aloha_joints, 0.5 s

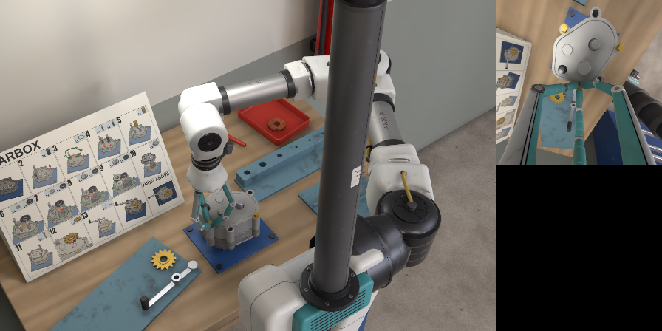R joints 96 34 -94 110 -89 87 80, 429 -43 121, 0 0 -100, -100 7 0, 6, tips 0 -9 200, 9 4 200, -8 4 199. Torso joints 329. Base. Camera -408 406 1342, 56 -37 -74, -54 -84 1
[1.670, 0.594, -1.637, 1.924, -1.555, 1.525, 1.396, 0.03, 0.000, -0.009, 0.200, 0.009, 0.004, 0.200, -0.008, 0.004, 0.199, 0.329, 0.000, 0.000, 0.000]

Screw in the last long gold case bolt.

[1.670, 0.595, -1.639, 1.919, -1.551, 1.521, 2.753, 0.00, 0.001, -0.003, 0.198, -0.001, -0.001, 0.196, -0.002, -0.001, 0.197, 0.329, 0.000, 0.000, 0.000]
